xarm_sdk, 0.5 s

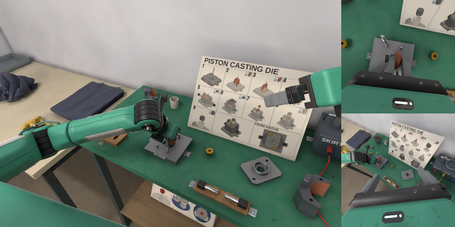R 474 -297 390, 65 39 -66, 52 -85 1, 110. L 614 34 68, 49 -9 -87, -21 -98 -1, 18. Base. Camera 89 -202 622, 73 32 -61, 34 -94 -9
right.set_servo_cartesian([473.5, -297.2, 390.2, 179.4, -49.1, 32.0])
right.set_gripper_position(850)
left.set_servo_cartesian([614.0, 33.9, 67.7, -179.3, -29.9, -12.2])
left.set_gripper_position(136)
base.move(0.0, 0.0, 0.0)

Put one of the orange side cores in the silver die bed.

right.set_servo_cartesian([473.4, -297.1, 390.3, 179.3, -49.1, 32.1])
left.set_servo_cartesian([613.3, 34.4, 56.0, -179.3, -30.1, -12.2])
left.set_gripper_position(0)
base.move(0.1, 0.0, 0.0)
